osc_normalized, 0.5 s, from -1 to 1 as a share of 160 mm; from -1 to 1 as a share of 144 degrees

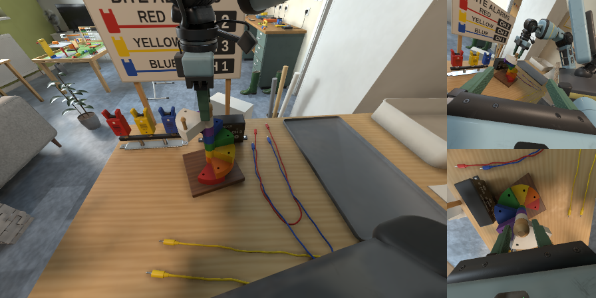R 529 -62 234, 0 0 -100, -97 23 0, 43. L 318 323 328, 46 -88 -7, -85 -46 23, 110. Base. Head -15 46. Camera 219 -21 421, 67 -18 -72, -26 -97 0

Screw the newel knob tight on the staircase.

[-0.002, -0.001, 0.004, 0.000, -0.001, 0.215, 0.18, 0.000, 0.000, 0.000, 0.000, 0.000, 0.000, -1.00, 0.000, 0.000, 0.000, 0.000, 0.000]
